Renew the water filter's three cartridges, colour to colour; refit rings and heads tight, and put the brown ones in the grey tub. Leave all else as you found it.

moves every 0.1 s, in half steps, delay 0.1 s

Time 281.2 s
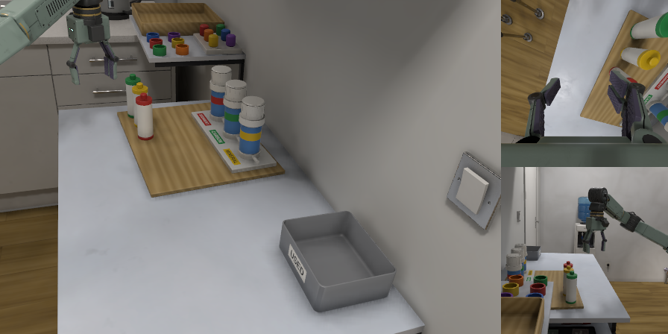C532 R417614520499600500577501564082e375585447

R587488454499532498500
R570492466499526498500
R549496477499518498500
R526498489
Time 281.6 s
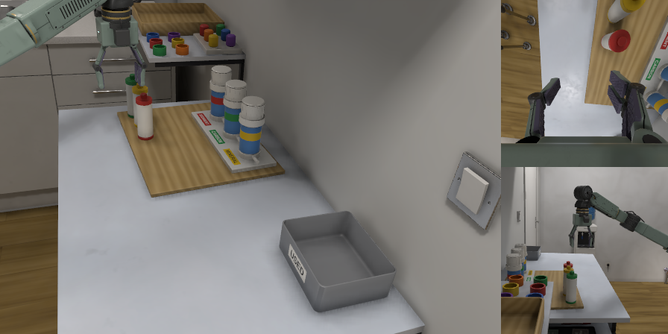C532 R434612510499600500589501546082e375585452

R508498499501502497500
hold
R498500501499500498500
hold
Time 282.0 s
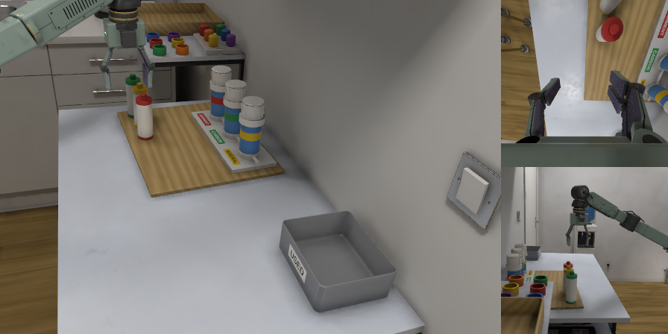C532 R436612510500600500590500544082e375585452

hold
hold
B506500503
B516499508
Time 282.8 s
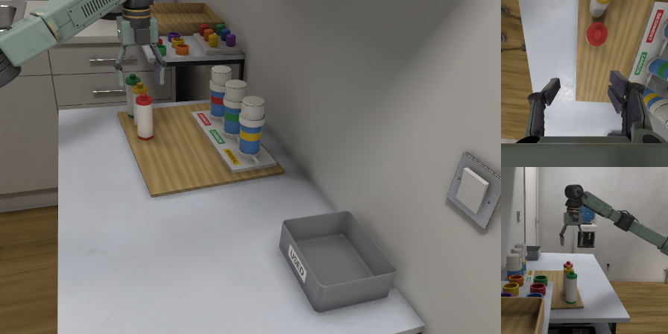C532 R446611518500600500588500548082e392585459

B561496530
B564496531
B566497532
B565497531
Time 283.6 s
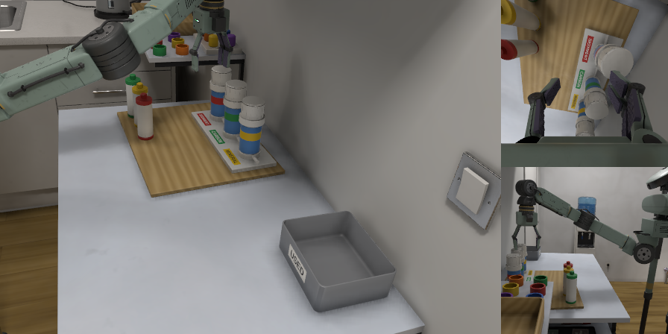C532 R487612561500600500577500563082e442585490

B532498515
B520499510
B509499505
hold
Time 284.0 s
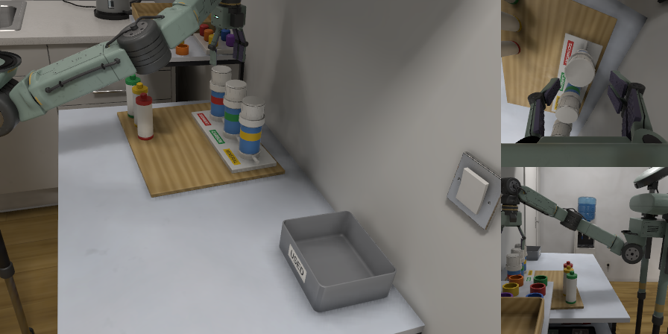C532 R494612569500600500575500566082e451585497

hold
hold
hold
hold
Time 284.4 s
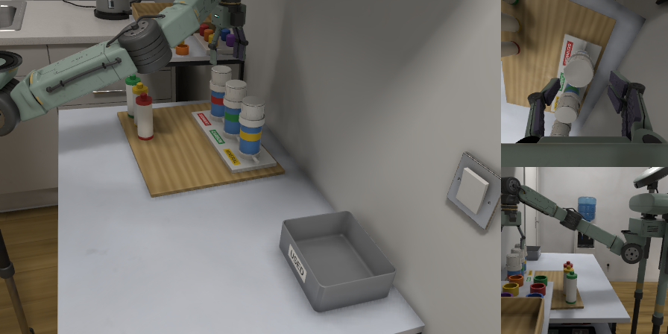C532 R493612569500600500575500566082e450585497

hold
R488520498500514500500
R478540494500530500500
R483552496500536500500
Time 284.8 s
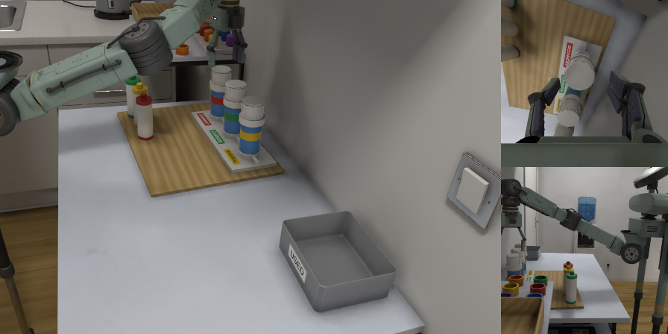C532 R491616568500600500582500557082e452586493

R495554498500536500500
R500542500501536502500
R500522500501534502500
R500508500500520500500
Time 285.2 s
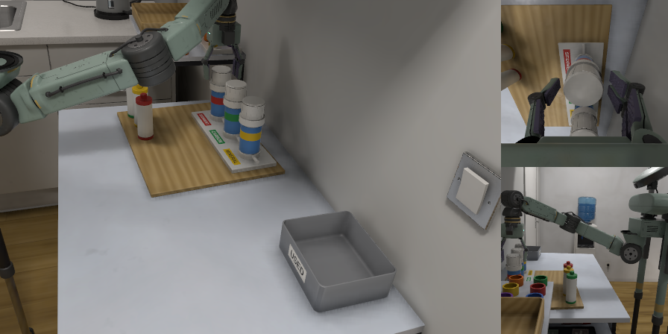C532 R490625568500600500595500532082e453589490

R500506500
hold
hold
hold
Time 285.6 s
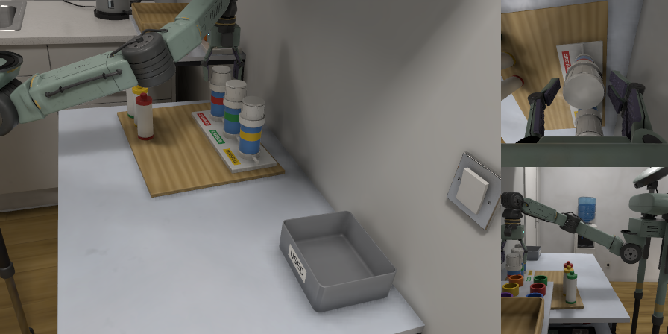C532 R490625568500600500595500531082e453590489

R500500500500500500466
hold
hold
hold
hold
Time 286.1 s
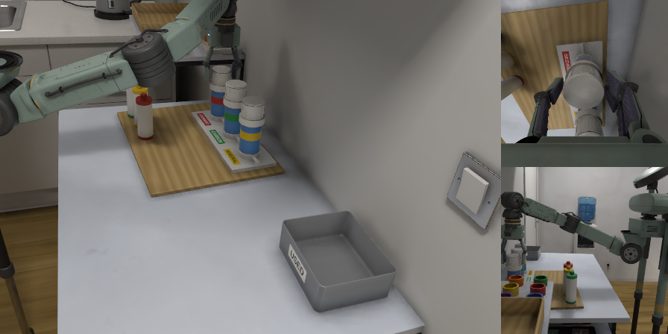C532 R490625568500600500595500531063e453590489

hold
hold
hold
R501500502500478500500
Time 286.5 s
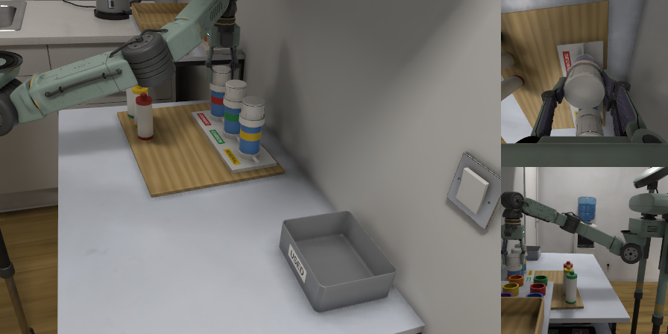C532 R490625568500600500595500531056e453590489

R500500500500440500500
R500500500500412500500
R500500500500402500500
R500500500500402500500
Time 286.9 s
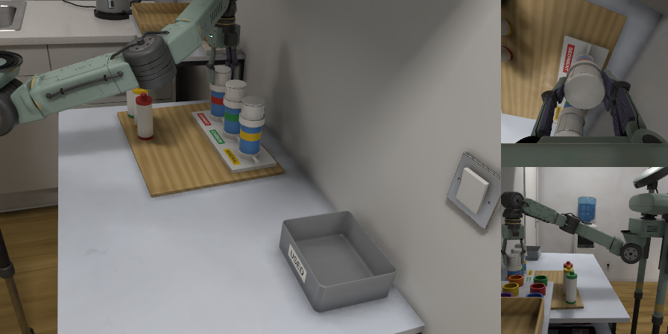C532 R490625568500600500563500578056e454591490

R500500500500404500500
R500500500500404500500
R500500500500402500500
R500500500500402500500e497490497
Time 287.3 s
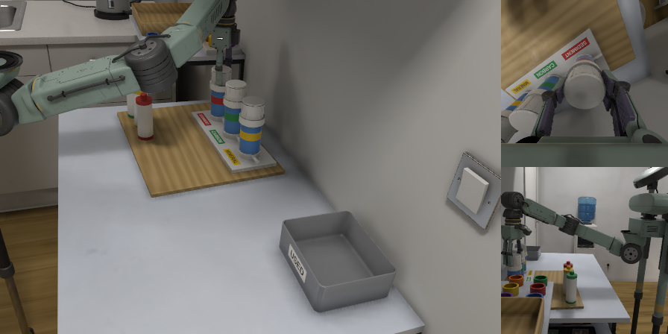C532 R490625568500600500496500600056e455593490

R499500498500402500500
R499500498500402500500
R499500498500404500500
R500500500500424500500
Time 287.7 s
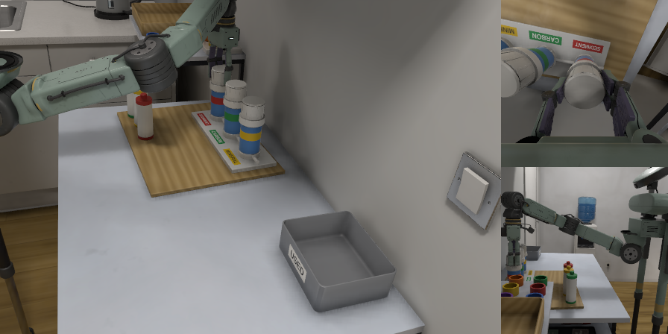C532 R490625568501600500425500566056e455593489

R500500500498464501500
hold
hold
R499500498500500500512
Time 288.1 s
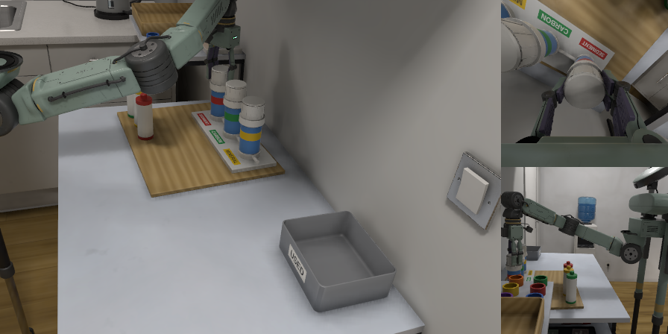C532 R490625568500600500419500559056e455594490

hold
hold
hold
R500500500500508500500
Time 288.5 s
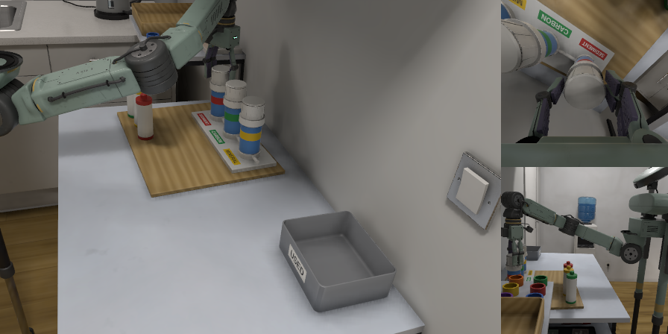C532 R490625567500600500419500559068e455594490

R501500502500544500500
R501500502500584500500
R501500502500602500500
R500500500500608500500
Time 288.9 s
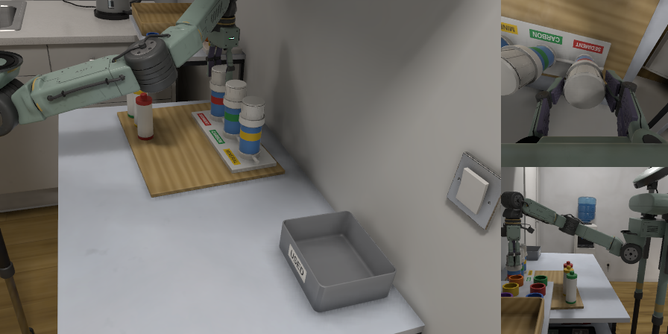C532 R490625568500600500469500595068e454592490

R500500500500608500500
R500500500500608500500
R500500500500606500500
R500500500502606499500
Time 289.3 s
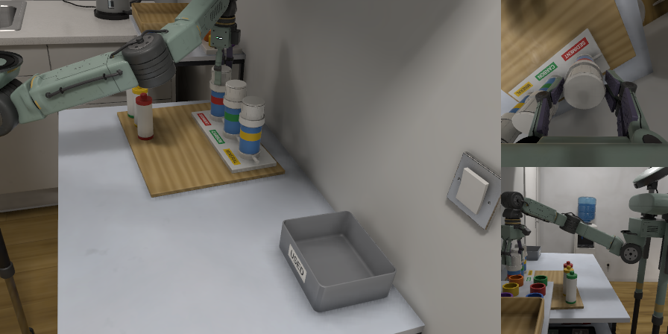C532 R490625568500600499539501592068e453589490

R500500500502606499500
R499500498500606500500
R500500500500604500500
R500500500501608502500
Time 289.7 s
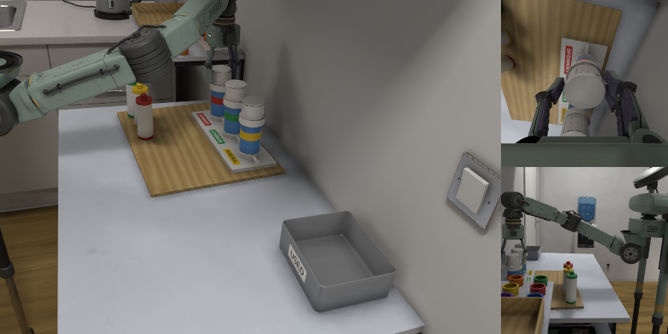C532 R490625568500600500593500537068e452587489

R500498500500606500500
R500500500500608500500
R500500500502608499500e490476498
R500500500502604499500
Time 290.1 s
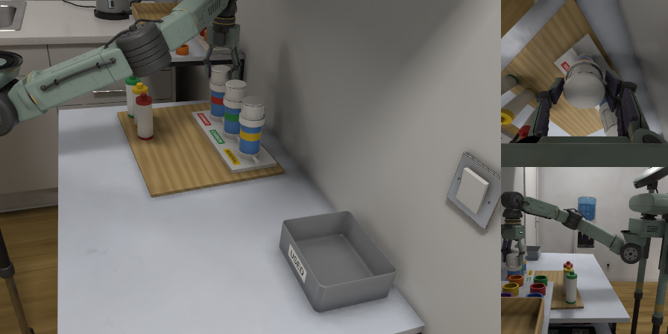C532 R490625568500600500591500459068e450583489

R500498500500606500500e498496501
R500500500500608500500
R500502500500606500500
R500498500500606500500e503506501
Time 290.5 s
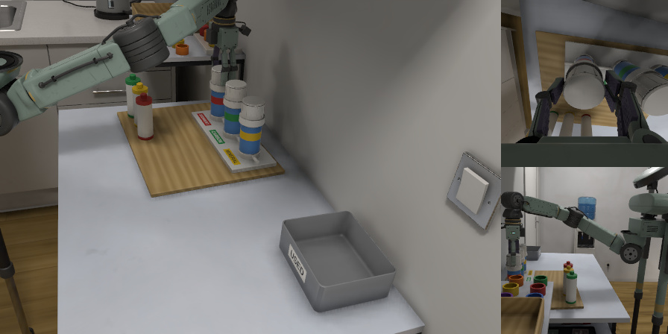C532 R490625568500600500533500406068e449580489

R500500500500606500500
R500502500500606500500
R500498500500606500500e502502499
R500498500500606500500
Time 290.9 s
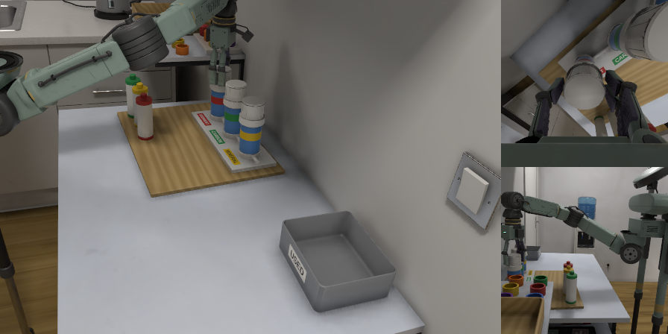C532 R490625568500600500456500410068e450581489

R500502500500606500500e497498499
R500500500500608500500e502506499
R500500500500606500500
R500502500500598500500
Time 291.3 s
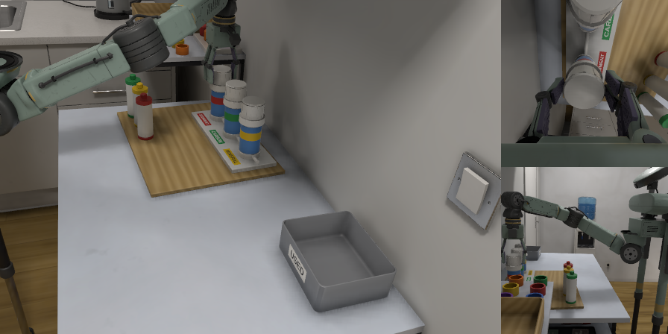C532 R490625568500600500405500470068e450581489

R498500501500562500500
hold
hold
R502500499500500500500
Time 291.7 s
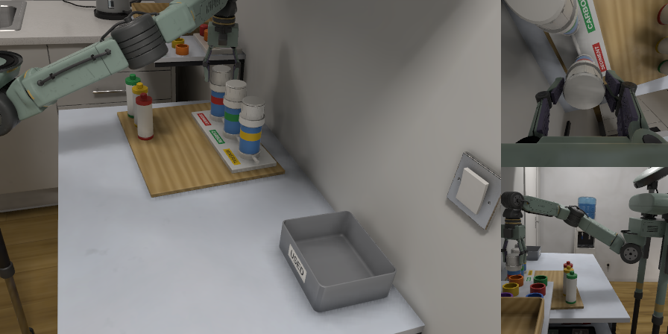C532 R490625568500600500400500497068e449580489

R500500500500500500480
R500500500
hold
hold
hold
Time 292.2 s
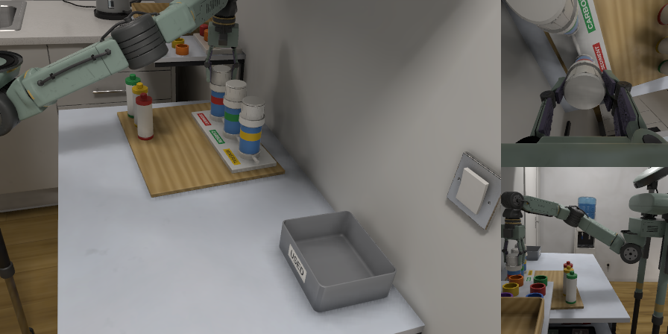C532 R490625568500600500400500497057e449580489

hold
R500500500500492500500
R500500500500456500500
R500500500500416500500
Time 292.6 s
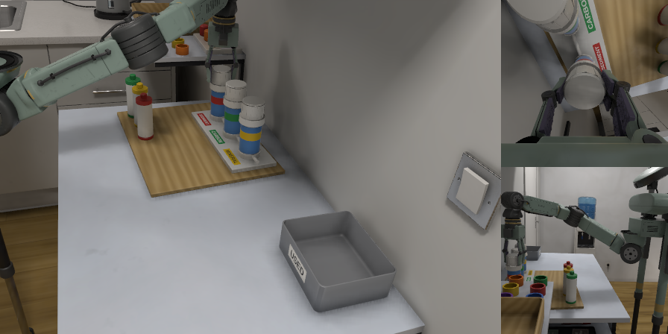C532 R490625568500600500400500490056e449581489

R500500500500398500500
R500500500500394500500
R500500500500394500500
R500500500500396500500
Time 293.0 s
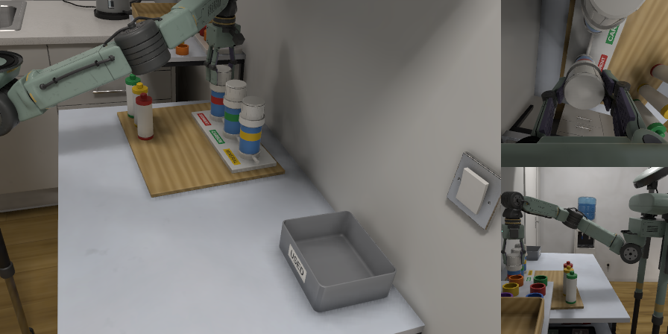C532 R490625568500600500435500424056e451584489

R500500500500396500500e509522501
R500500500500392500500
R500500500500392500500
R499500498500394500500
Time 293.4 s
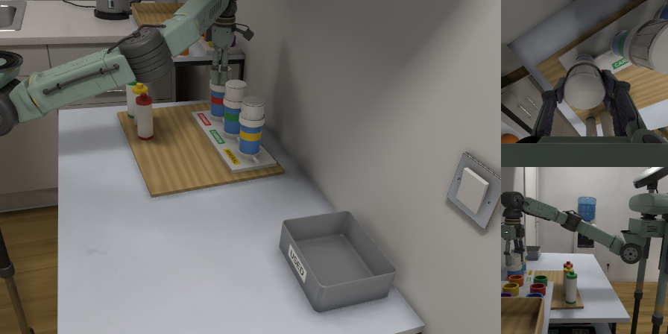C532 R490625568500600500520500402056e453588489

R499500498500394500500
R499500498500394500500
R499500498500394500500
R499500498500392500500
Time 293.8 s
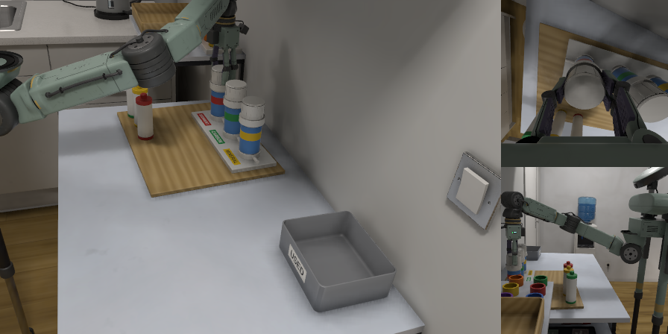C532 R490625568500600500584500445056e454591489

R499500498500394500500
R499500498500394500500
R501500497500394500500
R501500497500392500500e499496498
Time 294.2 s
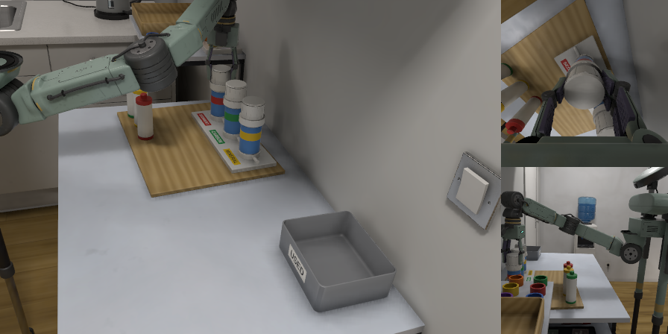C532 R490625568500600500597500523056e455593490

R501500497500394500500
R501500497500394500500
R501500497500394500500
R502500499500394500500
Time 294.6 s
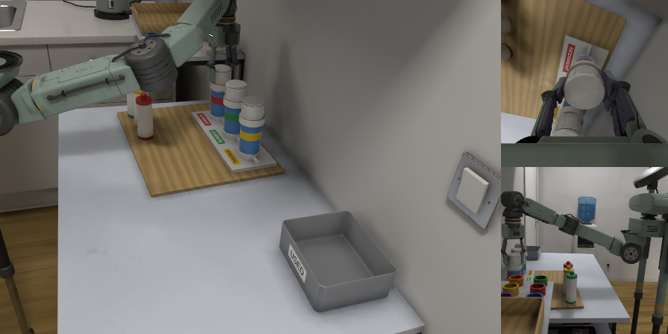C532 R490625568500600500560500580056e455593490

R502500499500394500500e497492499
R502500499500394500500e494484496
R502500499499394498500
R502500499499392498500
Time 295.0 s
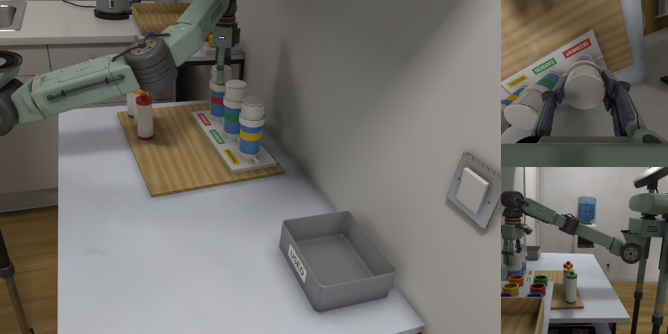C532 R490625568500600500475500597056e454592490

R502500499500392500500
R502500499500400500500
R502500499500438500500
R502500499500480500500
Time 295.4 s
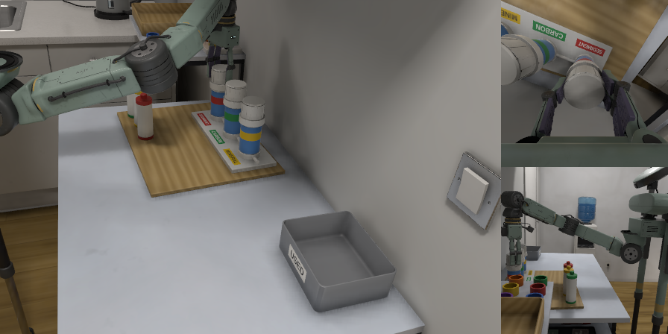C532 R490624568500600500420500560056e455594490

hold
R502500499500500500500
hold
R502500499500500500512
hold
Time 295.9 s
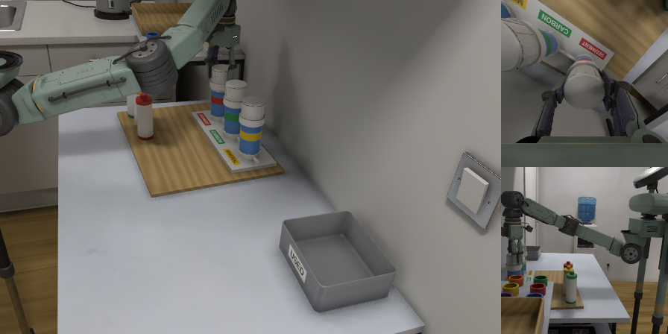C532 R490624568500600500419500558056e455594490

hold
hold
R498500501500508500500
R498500501500546500500
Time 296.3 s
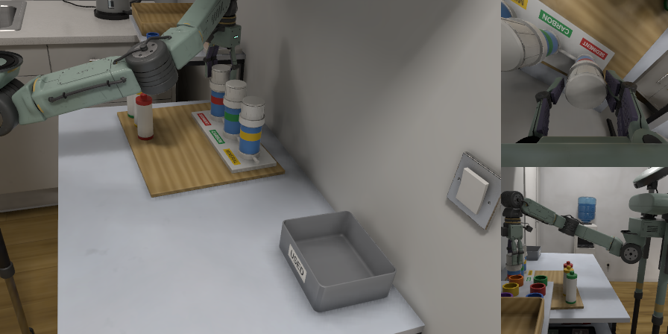C532 R490624567500600500420500559068e455594490

R500500500500584500500
R500500500500604500500
R500500500500606500500
R500500500500606500500
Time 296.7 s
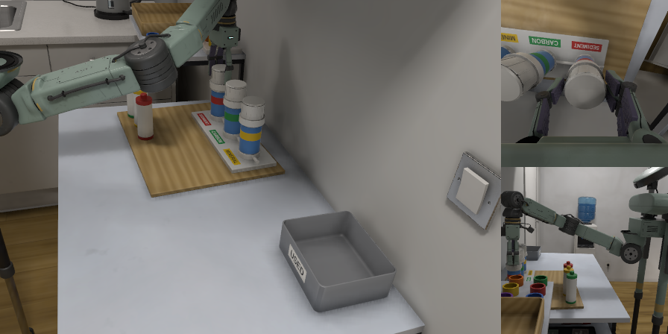C532 R490624568500600500470500595068e454592490

R500500500500606500500
R500498500500606500500
R500498500500604500500
R500500500500606500500
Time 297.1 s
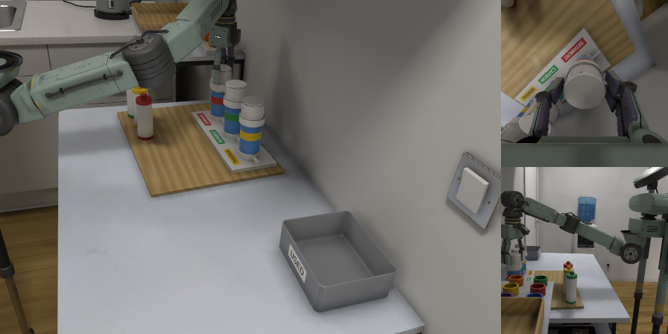C532 R490624568500600500555500583068e453589490

R500500500500608500500
R500500500500606500500
R500500500502608499500
R500500500500606500500
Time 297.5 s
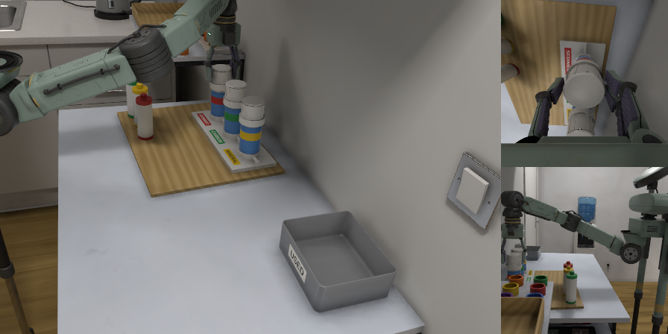C532 R490624568500600500598500517068e452586489

R500500500500606500500
R500500500500606500500
R500500500500608500500
R500500500500606500500
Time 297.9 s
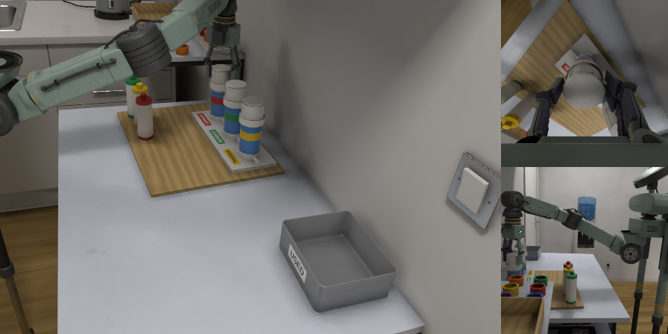C532 R490624568500600500586500449068e450583489

R500500500500604500500
R500500500500606500500e499498498
R500500500502608499500
R500502500500608500500e499498498
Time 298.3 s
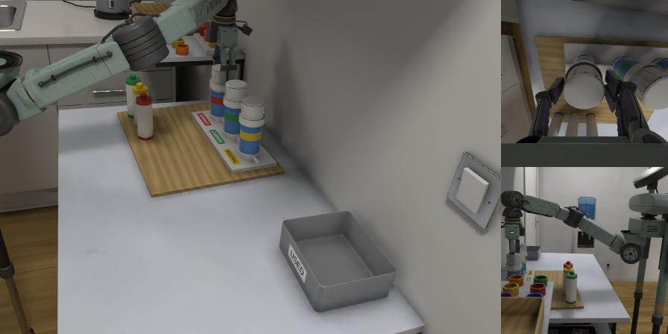C532 R490624568500600500524500403068e450581489

R500498500500606500500e503506501
R500500500500606500500
R500500500500606500500e500502500
R500498500500608500500e503504501
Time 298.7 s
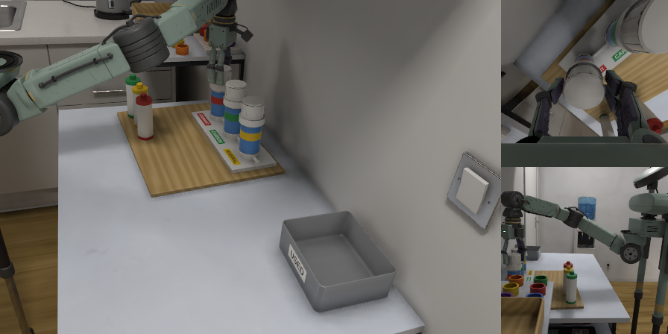C532 R490624567500600500447500415068e450581489

R500500500500606500500
R500500500500604500500
R498500501500598500500
R500500500500562500500
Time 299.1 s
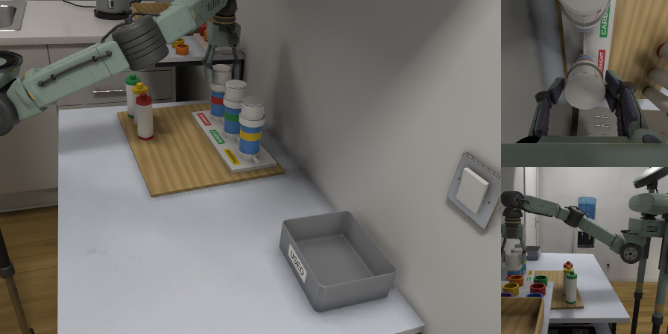C532 R490624567500600500402500479068e449579489

hold
hold
R500500500500500500500
hold
hold
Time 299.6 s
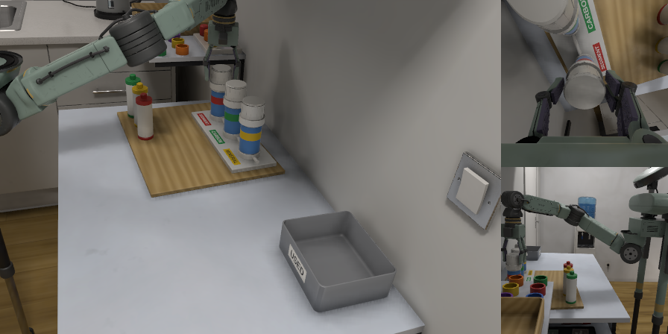C532 R490624568500600500400500497068e448579489

R500500500500500500480
hold
hold
hold
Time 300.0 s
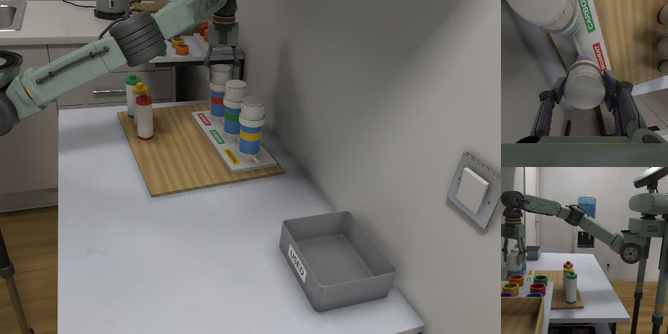C532 R490624568500600500400500497057e448578489

hold
hold
R500500500500492500500
R500500500500456500500
